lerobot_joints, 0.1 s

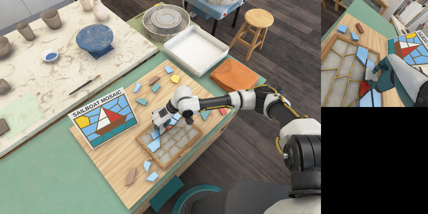R joints -15 56 107 67 -48 -22, 389 -400 53, 3 1 -100, 86 51 3, 11, tips 15 27 124, 15 61 125, 7 45 63, -10 42 56, -22 41 51. Torso joints 460. Base. Camera 330 -31 924, 8 -48 -87, -99 -13 -1
{"j1.pos": -14.9, "j2.pos": 55.8, "j3.pos": 107.0, "j4.pos": 66.7, "j5.pos": -48.4, "j6.pos": -22.2, "grip.pos": 12, "thumb_x.pos": 15.0, "thumb_y.pos": 27.0, "thumb_z.pos": 124.5, "index_x.pos": 15.4, "index_y.pos": 61.2, "index_z.pos": 125.5, "middle_x.pos": 6.8, "middle_y.pos": 45.4, "middle_z.pos": 62.6, "ring_x.pos": -10.0, "ring_y.pos": 42.0, "ring_z.pos": 56.3, "little_x.pos": -21.7, "little_y.pos": 41.3, "little_z.pos": 51.4, "t1.pos": 460.2, "forward.pos": 0.0, "left.pos": 0.0, "turn_left.pos": 0.0}

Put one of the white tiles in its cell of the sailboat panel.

{"j1.pos": -14.7, "j2.pos": 55.6, "j3.pos": 107.0, "j4.pos": 66.6, "j5.pos": -48.6, "j6.pos": -22.2, "grip.pos": 0, "thumb_x.pos": 16.1, "thumb_y.pos": 37.1, "thumb_z.pos": 121.9, "index_x.pos": 16.7, "index_y.pos": 52.4, "index_z.pos": 122.6, "middle_x.pos": 6.7, "middle_y.pos": 45.4, "middle_z.pos": 62.6, "ring_x.pos": -10.5, "ring_y.pos": 41.5, "ring_z.pos": 56.7, "little_x.pos": -21.3, "little_y.pos": 41.3, "little_z.pos": 51.3, "t1.pos": 460.2, "forward.pos": -0.1, "left.pos": 0.1, "turn_left.pos": 0.0}
